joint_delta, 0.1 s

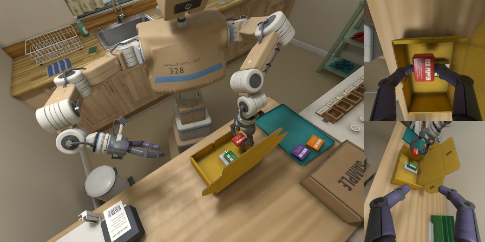R joints 105 40 -90 58 -64 55 90, 525 -199 1144, 11 86 -50, 73 28 63, 56, tips 0 -37 146, 0 36 147. L joints 118 0 -128 72 -61 37 3, 467 129 971, 0 0 -100, 94 35 0, 35, tips 0 26 146, 0 -26 146. Torso joints 498. Base. Camera 783 -116 1609, -60 3 -80, 19 97 -12

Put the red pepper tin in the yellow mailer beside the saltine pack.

R500500500500500500500501t500499500i500500500 L493500500500503493502485t500490497i500515496 B500500500
